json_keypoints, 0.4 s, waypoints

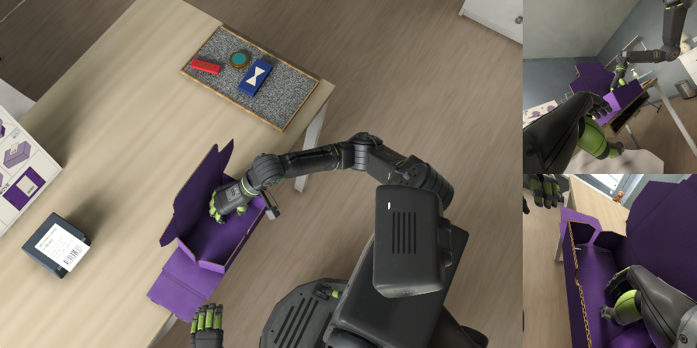R 444 -77 798, -2 1 -100, 72 69 -1, 22, tips 15 29 124, 21 65 125, 4 66 125, -13 65 121, -28 67 109. L 336 180 789, 25 -72 -65, -38 54 -75, 61, tips 15 -9 124, 21 -84 125, 4 -85 125, -12 -85 121, -27 -88 109. Base. Camera 159 422 2306, 16 -39 -91, -89 -46 4
{"right": {"points": [445.9, -78.8, 917.6, 428.6, -91.9, 797.7, 458.9, -63.0, 797.5], "thumb": [15.3, 28.6, 123.9], "index": [21.5, 65.2, 125.2], "middle": [3.9, 65.6, 125.4], "ring": [-12.8, 65.2, 121.3], "little": [-27.8, 67.4, 108.8]}, "left": {"points": [306.6, 266.0, 866.9, 321.0, 201.6, 758.8, 351.6, 157.6, 819.5], "thumb": [14.9, -8.6, 124.4], "index": [20.7, -84.5, 125.2], "middle": [3.9, -84.8, 125.3], "ring": [-12.4, -85.5, 121.5], "little": [-27.3, -87.5, 108.9]}, "base": [0.0, 0.0, 0.000]}

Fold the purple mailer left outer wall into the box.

{"right": {"points": [444.3, -79.5, 908.0, 423.7, -93.9, 788.8, 454.1, -64.9, 787.5], "thumb": [15.3, 28.4, 123.9], "index": [21.5, 64.7, 125.3], "middle": [4.1, 66.3, 127.2], "ring": [-12.8, 64.6, 121.2], "little": [-27.9, 67.4, 108.8]}, "left": {"points": [260.7, 250.5, 795.4, 316.4, 175.4, 710.0, 337.9, 150.8, 784.1], "thumb": [15.1, -8.4, 124.3], "index": [20.7, -83.7, 125.2], "middle": [3.9, -84.6, 125.4], "ring": [-12.4, -86.1, 121.4], "little": [-27.3, -88.0, 108.9]}, "base": [0.0, 0.0, 0.001]}
